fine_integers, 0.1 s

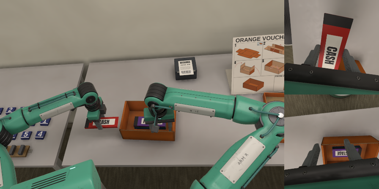R 446 -241 209, -1 0 -100, 9 100 0, 60. L 589 29 127, -1 0 -100, 99 -15 -1, 55. Base. Camera -92 -222 1070, 65 3 -76, -11 -98 -14
44557,-24127,20874,-1340,-31328,-54,6004,58891,2906,12715,-23770,-20418,141,5520,0,0,0

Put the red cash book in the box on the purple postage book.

44505,-24170,20950,-1345,-31342,-64,6004,60157,-2880,14020,-24090,-20149,124,4921,-14,1,1
